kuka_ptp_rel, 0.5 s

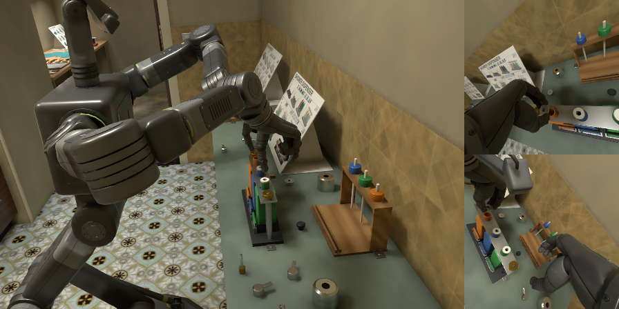R joints 125 60 -109 116 -89 58 -151, 458 -201 1073, 0 0 -100, 87 49 0, 55, tips 14 11 124, 24 82 125, 6 82 125, -10 40 66, -21 39 60. L joints 115 13 -103 108 77 -96 123, 439 18 1021, 0 0 -100, -87 -50 0, 15, tips 14 -30 124, 24 -60 126, 6 -61 125, -10 -43 56, -22 -42 51. Torso joints 284. Base. Camera 315 -964 1470, 5 90 -43, 99 -8 -7

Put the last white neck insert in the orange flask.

R: GRIP(55.2)
L: PTP_REL {A1 -1.80, A2 0.11, A3 -1.35, A4 0.57, A5 -2.18, A6 1.07, A7 0.66}
L: GRIP(0.4)
